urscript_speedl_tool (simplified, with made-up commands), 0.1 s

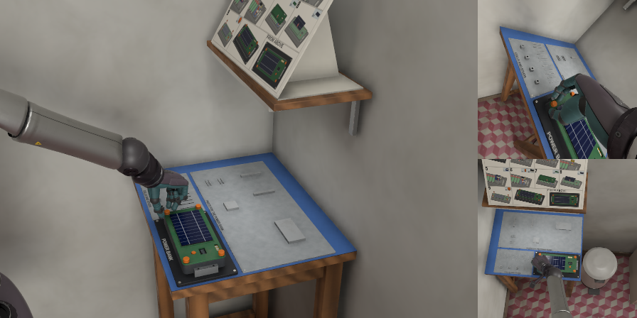R -172 720 1109, 1 100 5, 52 -5 85, 24, tips 15 27 125, 24 67 126, 7 66 125, -10 41 61, -22 40 56. Base. Camera 771, 0 47 89, 100 0 0

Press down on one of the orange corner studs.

speedl(in_tool([0.000, 0.000, -0.021, 0.00, 0.00, 0.00]), a=5)
rq_move(194)
set_thumb([0.000, 0.000, 0.000])
set_index([0.000, 0.000, 0.000])
set_middle([0.000, 0.000, 0.000])
set_ring([0.000, 0.000, 0.000])
set_little([-0.002, 0.000, 0.013])
set_base([0.000, 0.000, 0.00])
